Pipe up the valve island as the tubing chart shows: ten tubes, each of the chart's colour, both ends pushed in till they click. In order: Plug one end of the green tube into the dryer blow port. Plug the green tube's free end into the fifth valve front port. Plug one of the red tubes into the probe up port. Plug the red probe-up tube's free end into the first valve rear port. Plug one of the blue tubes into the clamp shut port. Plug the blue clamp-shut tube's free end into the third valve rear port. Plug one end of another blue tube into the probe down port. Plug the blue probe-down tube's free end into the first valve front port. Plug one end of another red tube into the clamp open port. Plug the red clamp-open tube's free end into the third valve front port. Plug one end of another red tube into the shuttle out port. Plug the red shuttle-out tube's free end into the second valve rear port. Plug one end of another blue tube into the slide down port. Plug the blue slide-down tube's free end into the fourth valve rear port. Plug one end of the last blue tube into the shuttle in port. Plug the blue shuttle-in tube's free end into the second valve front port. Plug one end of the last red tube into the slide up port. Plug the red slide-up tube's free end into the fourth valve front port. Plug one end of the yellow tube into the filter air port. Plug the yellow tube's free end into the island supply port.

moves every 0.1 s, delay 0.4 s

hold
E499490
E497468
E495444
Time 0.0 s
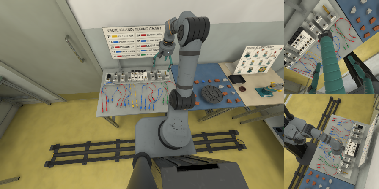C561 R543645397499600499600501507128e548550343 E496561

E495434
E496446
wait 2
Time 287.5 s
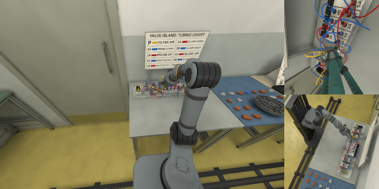C544 R551633415494581558590529469014e553546320 E495544

hold
hold
R500501500
R500503500
R500504500
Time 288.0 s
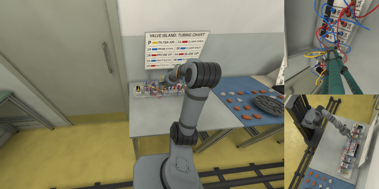C544 R551633415494581558590529469014e553546320 E495544

R501504499
R501504499
R501504499
R500504500
R500504500
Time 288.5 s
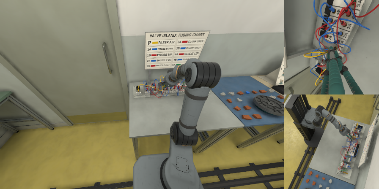C544 R551635415494581558590529469014e553546320 E495544

R500504500
R499503500
R498501500
R497500500
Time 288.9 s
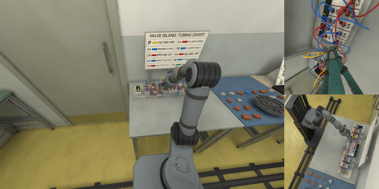C544 R551636415494581558590529469014e554547321 E495544

R496500501
R496500501
hold
R501499500
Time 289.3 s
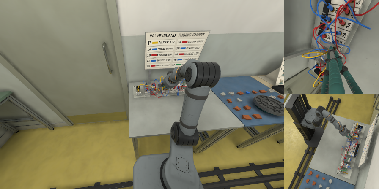C544 R551637415494581558590529469014e553547322 E495544

R503499499
R503499499
hold
R500501500
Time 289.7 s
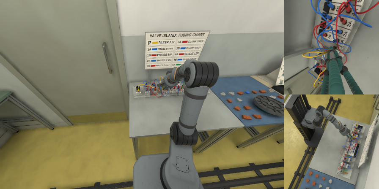C544 R550637415494581558590529469014e553547322 E495544

R500503500
R500504500
R500504500
R500505500
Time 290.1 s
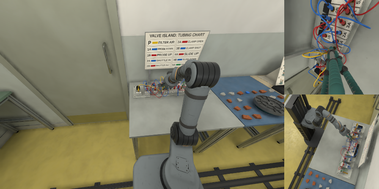C544 R551637415494581558590529469014e553547322 E495544

R500507500
R500507501
R500508501
R500507501
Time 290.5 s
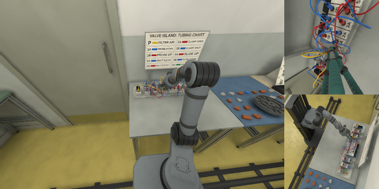C544 R551638415494581558591529469014e554547322 E495544

R500508500
R500510501
R500501501499500500500
hold
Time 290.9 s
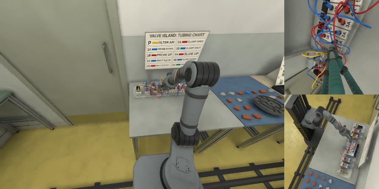C544 R551640415494580559590530469014e554547323 E495544

hold
hold
hold
hold
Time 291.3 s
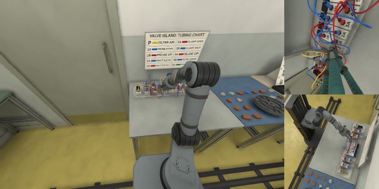C544 R551640414494581558590529469014e554547323 E495544

R500504500
R500508499
R500512499499500500500
R500515499
R500517498
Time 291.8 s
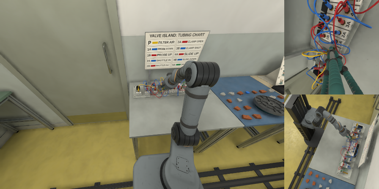C544 R551640415494581559590529469014e554547323 E495544

R500517497
hold
R500518498
hold
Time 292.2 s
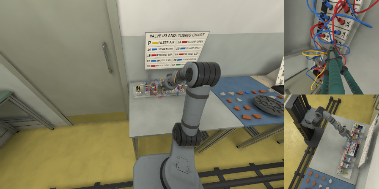C544 R551641415494579561590530470014e555548324 E495544

hold
R500512499
R500507500
R500503500
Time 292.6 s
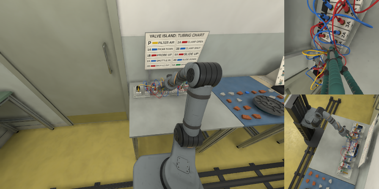C544 R551641415494578562590530470014e556548324 E495544

R500500501
R500499500
hold
hold
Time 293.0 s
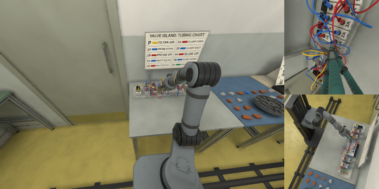C544 R551641415494580559590530469014e555548323 E495544

R500499500500500500514
hold
hold
hold
hold
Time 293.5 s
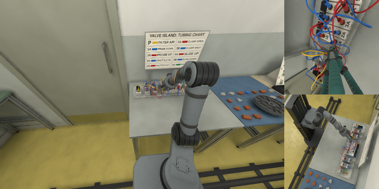C544 R551641414494581558590529469014e554548323 E495544

hold
R500494496
R501482487
R501472477
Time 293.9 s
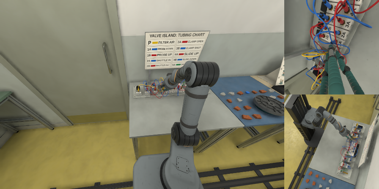C544 R551641415494581558590529469028e554548323 E495544

R500469469499501500500
R497473465497505500500
R494480462495510500500
R492488462493514500500
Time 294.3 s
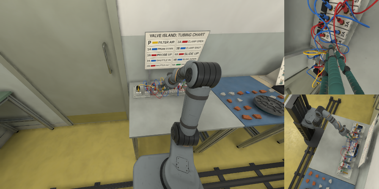C544 R551634409494581559590529469028e553545315 E495544

R491495464492516500500
R490501467491517500500
R489503468491517500500
R489504467492516501500
